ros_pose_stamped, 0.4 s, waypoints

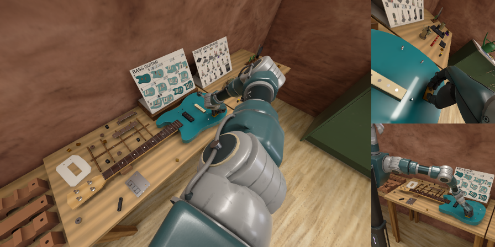R 255 -696 69, 1 -3 -100, -26 -96 3, 15, tips 15 32 124, 24 61 126, 6 62 125, -10 40 66, -21 39 60. Base. Head -57 53. Camera 89 -62 770, 33 -51 -80, -84 -54 0
pose: {position: {x: 0.2553, y: -0.6962, z: 0.0689}, orientation: {x: 0.991, y: -0.132, z: 0.005, w: 0.017}}
gripper: {position: 0.0146}
thumb: {thumb_x: 0.0146, thumb_y: 0.0318, thumb_z: 0.1241}
index: {index_x: 0.0236, index_y: 0.0613, index_z: 0.1257}
middle: {middle_x: 0.0060, middle_y: 0.0616, middle_z: 0.1254}
ring: {ring_x: -0.0097, ring_y: 0.0404, ring_z: 0.0663}
little: {little_x: -0.0213, little_y: 0.0392, little_z: 0.0596}
base: {forward: 0.0000, left: 0.0000, turn_left: 0.000}
head: {pan: -0.999, tilt: 0.921}

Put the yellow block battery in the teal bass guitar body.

pose: {position: {x: 0.2563, y: -0.6963, z: 0.0901}, orientation: {x: 0.991, y: -0.130, z: -0.002, w: 0.019}}
gripper: {position: 0.0162}
thumb: {thumb_x: 0.0151, thumb_y: 0.0306, thumb_z: 0.1249}
index: {index_x: 0.0238, index_y: 0.0621, index_z: 0.1251}
middle: {middle_x: 0.0070, middle_y: 0.0626, middle_z: 0.1254}
ring: {ring_x: -0.0097, ring_y: 0.0404, ring_z: 0.0664}
little: {little_x: -0.0210, little_y: 0.0391, little_z: 0.0591}
base: {forward: 0.0000, left: -0.0001, turn_left: 0.000}
head: {pan: -0.997, tilt: 0.920}
